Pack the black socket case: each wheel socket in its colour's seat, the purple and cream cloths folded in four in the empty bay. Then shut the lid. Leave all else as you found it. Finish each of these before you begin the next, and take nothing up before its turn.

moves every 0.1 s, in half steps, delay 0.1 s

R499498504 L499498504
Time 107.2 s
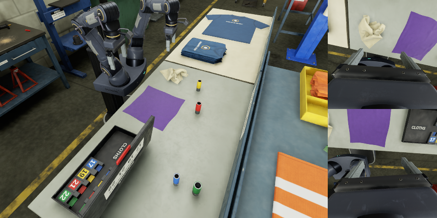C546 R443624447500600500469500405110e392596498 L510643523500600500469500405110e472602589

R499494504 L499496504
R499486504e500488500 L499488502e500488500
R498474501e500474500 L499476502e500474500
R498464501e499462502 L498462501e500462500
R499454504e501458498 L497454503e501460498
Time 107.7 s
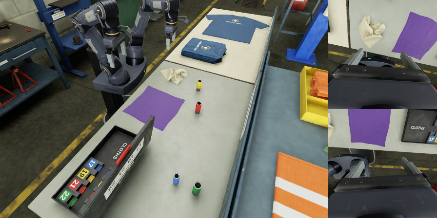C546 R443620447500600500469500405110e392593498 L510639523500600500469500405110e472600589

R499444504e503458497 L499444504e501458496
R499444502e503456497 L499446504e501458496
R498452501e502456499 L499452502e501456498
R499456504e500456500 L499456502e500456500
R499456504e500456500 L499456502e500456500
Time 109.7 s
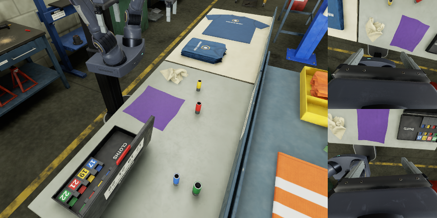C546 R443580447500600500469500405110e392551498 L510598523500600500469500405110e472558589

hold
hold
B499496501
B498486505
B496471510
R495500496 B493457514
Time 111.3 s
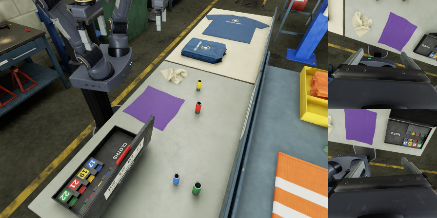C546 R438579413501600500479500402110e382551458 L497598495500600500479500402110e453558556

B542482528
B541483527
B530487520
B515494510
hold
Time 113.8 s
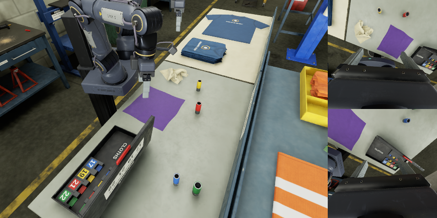C546 R482610375487599491527495404088e429557431 L519598492500600500488500401110e468558550

R552578436486466513495
R552576442483468514500
R552578444483468516495
R551580446481470515500
R550584448480472517496
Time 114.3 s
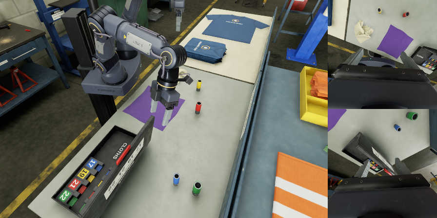C546 R495631358478594474556490418074e446567421 L519598492500600500488500401110e468558550

R549586452478474519500
R548588458477474521500
R545590461475476522500
R540590464475478522500
R532588470476480524500
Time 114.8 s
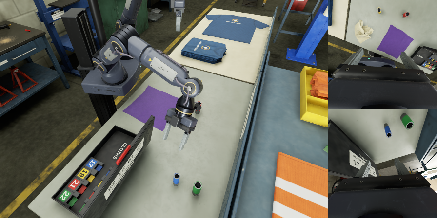C546 R508655345470582452576489436070e464582417 L519598492500600500488500401110e468558550

R526590476476482526500
R518586480476484524500
R509580484479484523500e543576502
R501558490484486518500
R497540495490490512500
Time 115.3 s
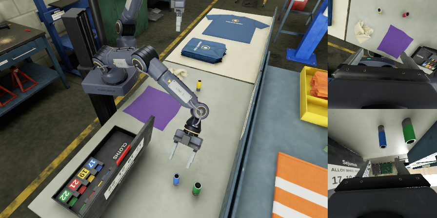C546 R514679338463563432587497450070e480603417 L519598492500600500488500401110e468558550

R496518499494494507500
hold
hold
hold
hold
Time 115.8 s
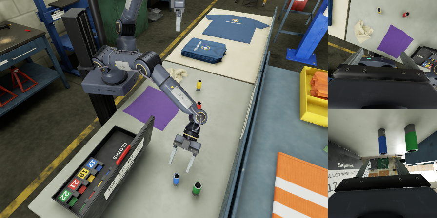C546 R514684337463557427589500455070e482607417 L519598492500600500488500401110e468558550

hold
hold
R497494503
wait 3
R497514497500500500497
R496532491500500500491
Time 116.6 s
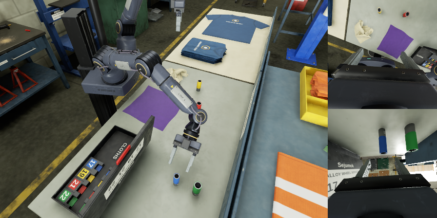C546 R514684337463557427589500455070e482607418 L519598492500600500488500401110e468558550

R494552484
R492558479500500500485
R489558480
R490546483501500498490
R491538487
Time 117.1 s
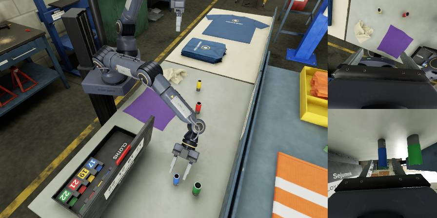C546 R513697332462557427589501454055e483619415 L519598492500600500488500401110e468558550

R493528490
R495516494
hold
hold
R497496503500500500460
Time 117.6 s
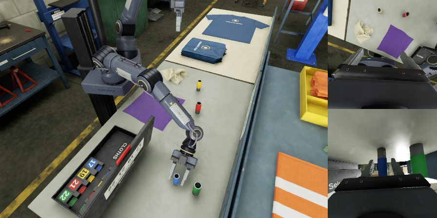C546 R512704330463558427589500454050e483625413 L519598492500600500488500401110e468558550

R497496503500500500460
R499496502498500499460
R499496502
R499498502500500500460
R498496501500500500470
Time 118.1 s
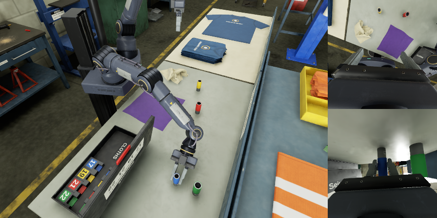C546 R512704330463557427589500454026e483625414 L519598492500600500488500401110e468558550

hold
hold
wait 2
R497478503
R497454503
R494426500502506492500
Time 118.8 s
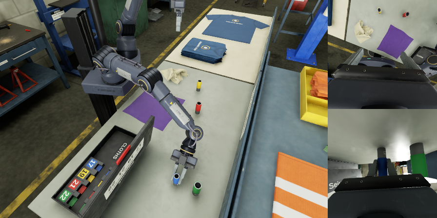C546 R511703330463558427589500454026e483624413 L519598492500600500488500401110e468558550

R487406496505512483500
R477394493507516477500
R470396496507516477500
R464396496505516474500
R461396497506518473500
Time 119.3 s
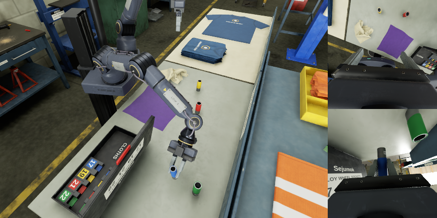C546 R508680328465566433583489446026e475603412 L519598492500600500488500401110e468558550

R456400500508518473500e436428492
R452402501508518473500
R447402503508520471500
R446412507508520471500
R443418509508520471500
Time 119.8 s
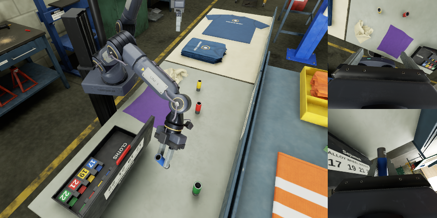C546 R496654328473578444568474432026e457582412 L519598492500600500488500401110e468558550

R440422512509520469500
R439430516509520469500
R439438518511520470500
R437444517511522470500
R434452518511522470500
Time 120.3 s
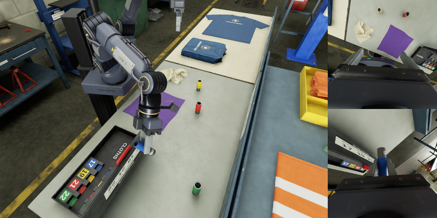C546 R481635331487588454546464419026e439568417 L519598492500600500488500401110e468558550

R436462521510520472500
R433468522510520472500
R433478524511522470500
R433488524511520470500
R435500525510520472500
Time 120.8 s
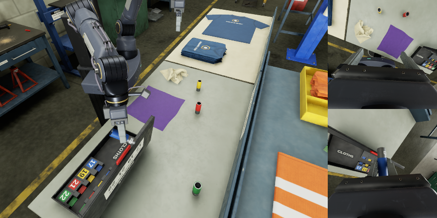C546 R464626336505593464518464409026e425559426 L519598492500600500488500401110e468558550

R433508524510522472500
R433522524512522472500
R433534524513522470500
R435550523513522470500
R438562522512522472500
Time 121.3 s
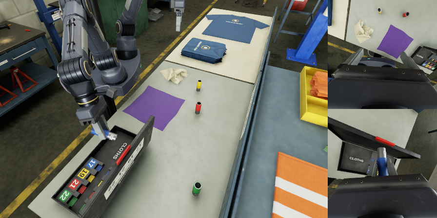C546 R447631341523593471491472404026e418555433 L519598492500600500488500401110e469558550

R444576519512520474500
R452588515509520476500
R457596511509518477500
R464598508507516481500
R471602506507514483500
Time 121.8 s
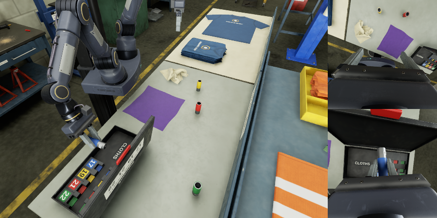C546 R433653345540588474469486406026e417559426 L519598492500600500488500401110e469558550

R480602505506512485500
R484604504506510487500
R489602503503508488500e470558439
R491598502502508492500e466560444
R493592502502506492500e471562450
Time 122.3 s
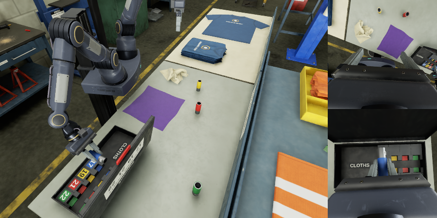C546 R428681345548584475458497409026e411572410 L519598492500600500488500401110e469558550

R496568501502504494500
R497546503
R497522503501502498500
hold
hold
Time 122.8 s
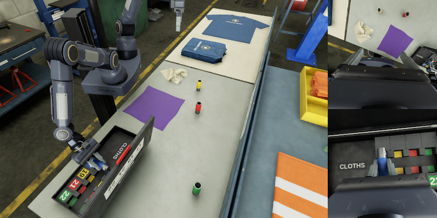C546 R427698345551582474455500411026e406583401 L519598492500600500488500401110e469558550

hold
hold
R501504498495500494500
R503510497495500490500
R501512496493500488500
R501510496493500490500
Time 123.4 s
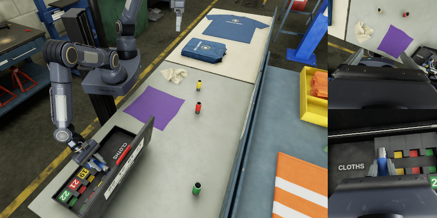C546 R427700345554580473454500411026e404585400 L519598492500600500488500401110e469558550

R498514499496500493500
R499518502
R494514505
R492510506
R492510506501500502500
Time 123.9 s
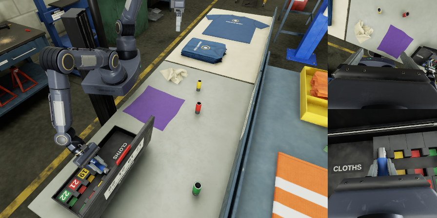C546 R427704344558576470455500411026e401590398 L519598492500600500488500401110e469558550

R497512503502500507500
R498514501505500510500
R498514501505500510510
R499508502504500507508
R499504502
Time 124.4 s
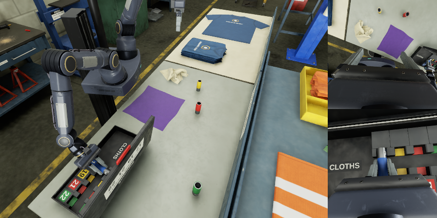C546 R427708344553580473455500411026e403592396 L519598492500600500488500401110e469558550

hold
hold
hold
hold
hold
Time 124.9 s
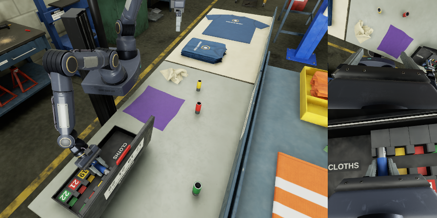C546 R427709344552581474455500411034e404592396 L519598492500600500488500401110e469558550

hold
R497478503
R494456505
R495432509502502501500
R504420516504504501504
R517414534512508501500
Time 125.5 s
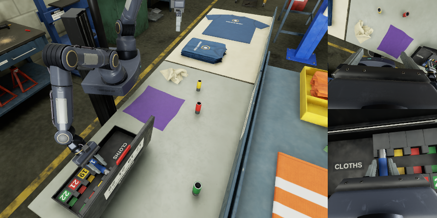C546 R426701345552581474454501411034e405585400 L519598492500600500488500401110e469558550

R534418554518512501508
R550436571525514501500
R562454582527516500508
R564474587529516500500
R567482592529516500504
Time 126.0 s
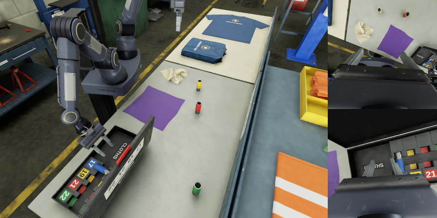C546 R437683360548586482444515418044e415568414 L519598492500600500488500401110e469558550

R569490593529516500500
R571494593531516501503
R571498591533516501500
R572500590532516503503
R574502590532516503500
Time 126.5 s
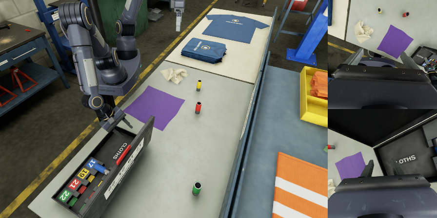C546 R456680383546589499433535434051e420561423 L519598492500600500488500401110e469558550

R572502590532516503504
R574502590534516504500
R576504591536516506503
R574504588535516508500
R576502589535516508503
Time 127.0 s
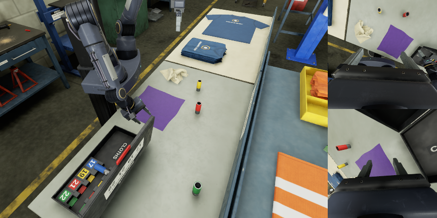C546 R476682407544588520423548457061e426561423 L519598492500600500488500401110e468558550

R577502587535516510500
R577500587535516510503
R577500587532518511500
R576500584532518513500
R576498582532516513500
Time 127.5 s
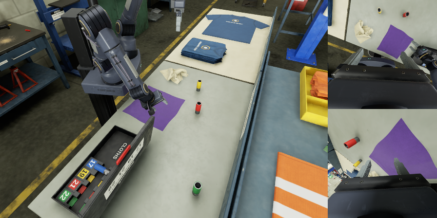C546 R497683429540582540414549485067e439565420 L519598492500600500488500401110e468558550

R576498582530516513500
R576498582529516515500
R577498585529516517503
R578496583527516516500
R578496583525516515500
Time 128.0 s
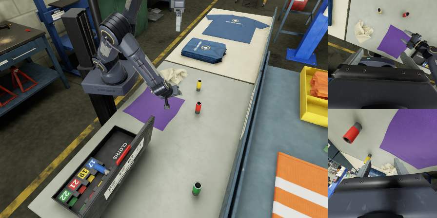C546 R518683451536574556408537511067e456572421 L519598492500600500488500401110e468558550

R578498583525518515500
R576498582522516517500
R576498582522516517500
R576500584523518515500
R572506581523518515500
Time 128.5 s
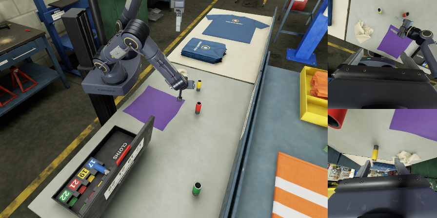C546 R539683473534566567406517530070e473581427 L519598492500600500488500401110e468558550

R566510575521516514500
R550510558518514509500
R533510539513512506500
R514506517
hold
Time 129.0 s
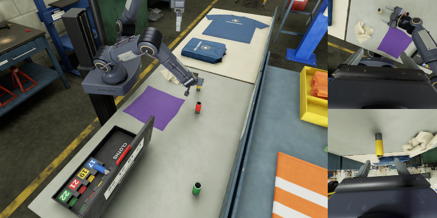C546 R554686490536558573410500544070e484591433 L519598492500600500488500401110e468558550

hold
hold
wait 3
R499500502
hold
R498500501
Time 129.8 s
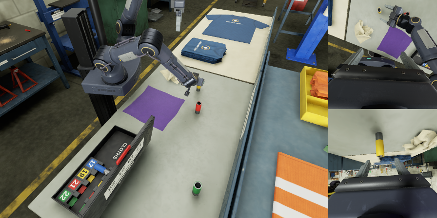C546 R555686490537558573411500545070e485592433 L519598492500600500488500401110e468558550

hold
hold
R504512507500500500497
R512528516500500500491
R516544523
R518552526500500500487
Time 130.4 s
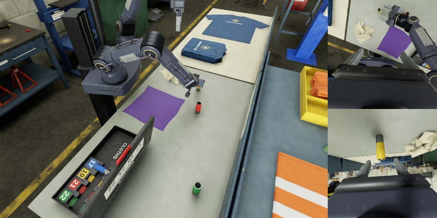C546 R556690492537558573411500545062e487594434 L519598492500600500488500401110e468558550

R514552523
R511544520500500500495
R508534517
R504528514
R502514509
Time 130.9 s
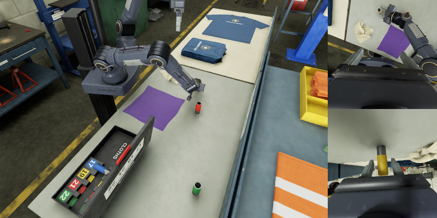C546 R560702497536558573411499545050e493606436 L519598492500600500488500401110e468558550

hold
hold
R498498499500500500460
R498498499500500500460
R498498501499500498460
R498498501499500498460
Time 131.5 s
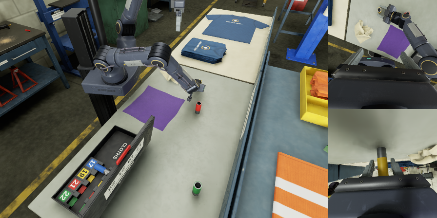C546 R560704498537557573411499545040e494608437 L519598492500600500488500401110e468558550

R498498501500502500467
hold
R499500502500500500500
hold
hold
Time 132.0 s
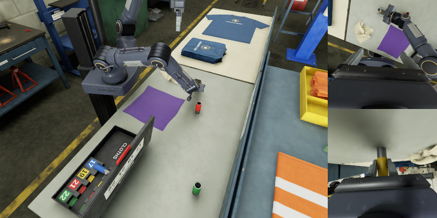C546 R560704498537557573411500545029e494608436 L519598492500600500488500401110e468558550

hold
hold
R498478499
R493458496498498499500
R472448475493492496500
R448452450486486492500
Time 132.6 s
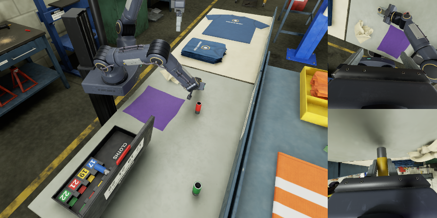C546 R559699497536558573410501544029e493604436 L519598492500600500488500401110e468558550

R431462428482484489500
R423472421482484489500
R419480418485484487500
R421482421485484487500
R418486418485484487500
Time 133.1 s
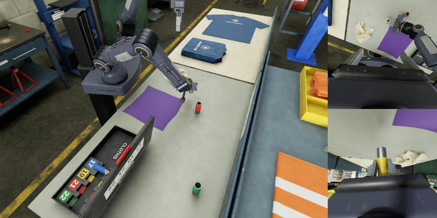C546 R541691478533565568406516531029e480589428 L519598492500600500488500401110e468558550

R417486420482484489500
R418488422482484489500
R418486422483484487500
R417488420481484486500
R417490420481484486500
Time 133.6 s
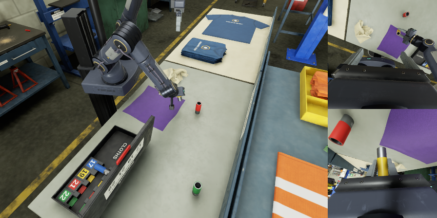C546 R520688456532572562406530514029e463579420 L519598492500600500488500401110e468558550

R417490420479484486500
R417490420479484486500
R417490420477484487500
R417492420477484487500
R421494421475484486500
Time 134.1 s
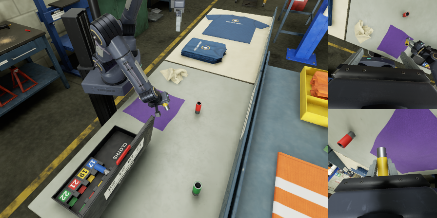C546 R499686435534579552410543494029e446571417 L519598492500600500488500401110e468558550

R419494418473484486500
R419494418473484486500
R421494419472484488500
R422496417472484490500
R423496415470484489500
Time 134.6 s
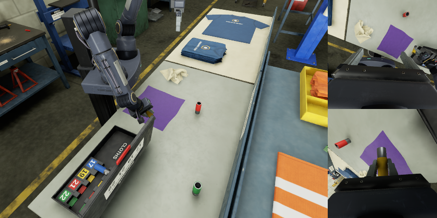C546 R478685413537585537418549470029e432566418 L519598492500600500488500401110e468558550

R423498413468486489500
R425500414468486489500
R424500409467486491500
R426502412467484492500
R427502408466484494500
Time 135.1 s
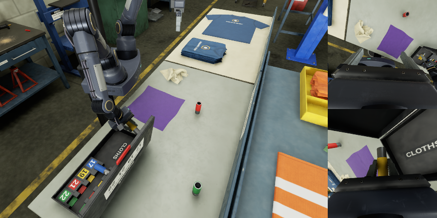C546 R458685389542589517428544446029e424565418 L519598492500600500488500401110e468558550

R429504409466486494500
R432504410468486495500
R431506407468486495500
R435508406468486495500
R436512404468486497500
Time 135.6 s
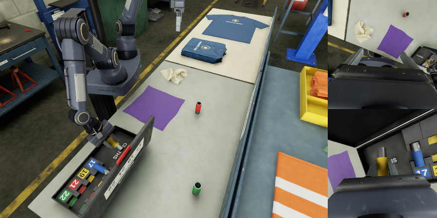C546 R440688364545589496439528426029e417569412 L519598492500600500488500401110e469558550

R438514405470486497500
R440518406470486497500
R445524411470486497500
R452528422472486496500
R465528442478488496500
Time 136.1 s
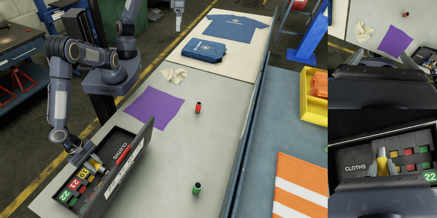C546 R424693339549585479450507414029e408582402 L519598492500600500488500401110e468558550

R478524462484492497500
R492512483
R497502497
hold
hold
hold
